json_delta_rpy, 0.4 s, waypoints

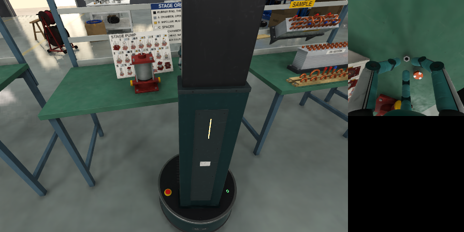R 527 55 835, 1 0 -100, -97 -25 -1, 29, tips 0 -23 152, 20 11 153, -20 11 153. Base. Camera -659 124 1328, 79 2 -62, 0 -100 -3

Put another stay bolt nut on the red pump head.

{"arm": {"position": {"x": -0.9, "y": -1.9, "z": -24.2}, "rotation": {"roll": -0.2, "pitch": 0.2, "yaw": 27.5}, "thumb": {"thumb_x": 0.0, "thumb_y": 0.7, "thumb_z": -0.1}, "index": {"index_x": -0.1, "index_y": 0.4, "index_z": 0.1}, "middle": {"middle_x": -0.3, "middle_y": -0.4, "middle_z": 0.0}}}
